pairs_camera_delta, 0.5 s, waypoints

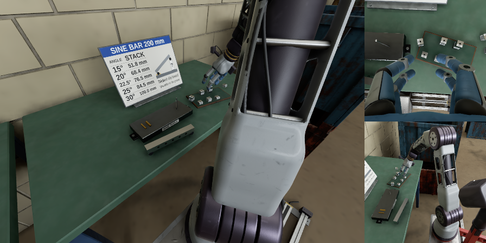R 139 -195 705, -34 44 83, 69 -48 54, 45, tips 18 -30 147, 18 31 147, -18 31 147, -18 -31 147. Camera 480, 0 -75 -67

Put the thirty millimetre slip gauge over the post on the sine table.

position x=-79 y=+8 z=+77 rotation rx=+2.0 ry=-6.0 rz=-3.0 grip=-13 thumb thumb_x=+0 thumb_y=+5 thumb_z=+0 index index_x=+0 index_y=-6 index_z=+0 middle middle_x=+0 middle_y=-6 middle_z=+0 ring ring_x=+0 ring_y=+6 ring_z=+0
